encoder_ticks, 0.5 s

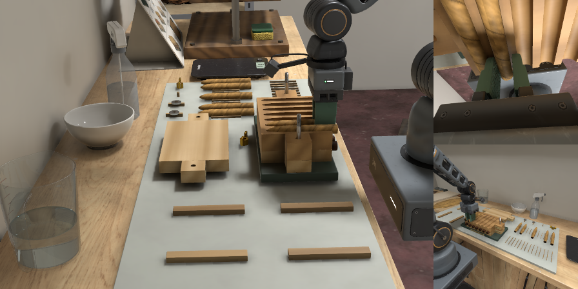R joints -11 -13 143 0 51 11, 303 45 106, 0 0 -100, -1 -100 0, 21. Torso joints 512. Base. Camera 480 1206 557, 2 -92 -40, -100 -1 -3
1927,1898,3669,2047,2625,2173,21,512,0,0,2048

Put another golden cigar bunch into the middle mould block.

1975,1880,3624,2047,2689,2125,21,512,0,0,2048
